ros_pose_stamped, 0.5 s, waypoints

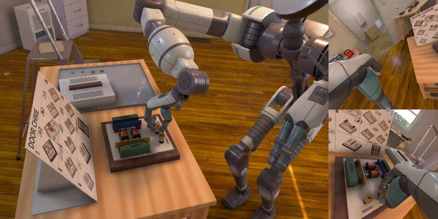R 645 -180 63, 0 0 -100, 38 -93 0, 14, tips 21 41 153, 34 75 154, 9 75 154. L 617 291 294, 0 0 -100, -100 -9 0, 119, tips 22 14 152, 30 -130 154, 6 -130 154. Base. Camera 1180 471 732, -54 -62 -57, -78 63 5
right_pose: {position: {x: 0.6454, y: -0.1797, z: 0.0629}, orientation: {x: -0.981, y: -0.192, z: 0.000, w: 0.002}}
right_gripper: {position: 0.0135}
right_thumb: {thumb_x: 0.0205, thumb_y: 0.0409, thumb_z: 0.1525}
right_index: {index_x: 0.0340, index_y: 0.0745, index_z: 0.1541}
right_middle: {middle_x: 0.0089, middle_y: 0.0751, middle_z: 0.1541}
left_pose: {position: {x: 0.6173, y: 0.2909, z: 0.2943}, orientation: {x: -0.738, y: 0.675, z: -0.001, w: 0.001}}
left_gripper: {position: 0.1190}
left_thumb: {thumb_x: 0.0215, thumb_y: 0.0136, thumb_z: 0.1519}
left_index: {index_x: 0.0299, index_y: -0.1296, index_z: 0.1536}
left_middle: {middle_x: 0.0058, middle_y: -0.1302, middle_z: 0.1545}
base: {forward: 0.0000, left: 0.0000, turn_left: 0.000}

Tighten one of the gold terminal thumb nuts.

right_pose: {position: {x: 0.6462, y: -0.1800, z: 0.0645}, orientation: {x: -0.990, y: -0.143, z: 0.006, w: -0.007}}
right_gripper: {position: 0.0000}
right_thumb: {thumb_x: 0.0228, thumb_y: 0.0512, thumb_z: 0.1495}
right_index: {index_x: 0.0327, index_y: 0.0686, index_z: 0.1525}
right_middle: {middle_x: 0.0082, middle_y: 0.0700, middle_z: 0.1524}
left_pose: {position: {x: 0.6172, y: 0.2911, z: 0.2943}, orientation: {x: -0.738, y: 0.675, z: -0.002, w: 0.000}}
base: {forward: 0.0000, left: 0.0001, turn_left: 0.000}
